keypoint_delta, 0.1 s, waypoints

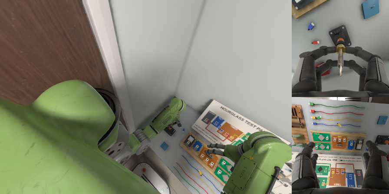R 396 606 84, 0 100 0, -75 0 66, 126, tips 18 -74 147, 18 74 147, -18 74 147, -18 -74 147. L 195 754 354, 0 100 0, -95 0 -33, 14, tips 19 16 130, 18 -15 131, -18 -4 127, -18 7 128. Base. Camera 841, 0 77 64, 100 0 0

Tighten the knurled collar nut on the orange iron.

R500500501t500500500i500500500m500500500r500500500 L513501498514500521486500482t499493496i500514493m500504498r500496498 B500500500
